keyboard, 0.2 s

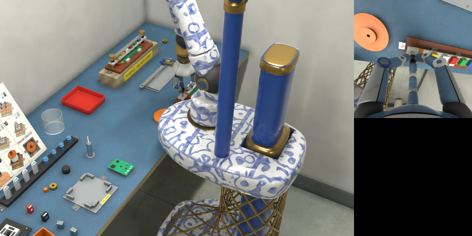R 29 1188 1612, -2 100 10, 72 -5 69, 12, tips 0 -15 146, 13 6 146, -11 6 146. Base. Camera 1275, 0 64 77, 100 0 0

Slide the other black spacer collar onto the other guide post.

> f2 x12 middle -1 0 2
